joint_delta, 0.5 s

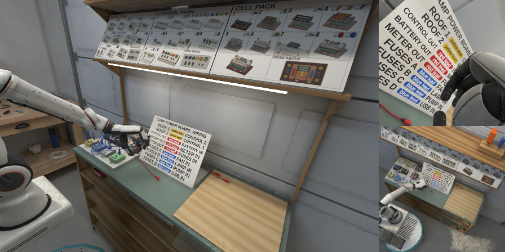R joints 5 -15 144 93 -32 -84, 514 -163 166, 14 -46 -87, 92 -27 29, 10, tips 24 44 155, 25 89 157, 9 61 105, -14 57 94, -30 55 84. Torso joints 489. Base. Camera 6 -764 662, 77 49 -40, 56 -83 6

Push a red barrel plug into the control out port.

R605629435346617320501t500500500i500500500m500500500r500500500l500501500
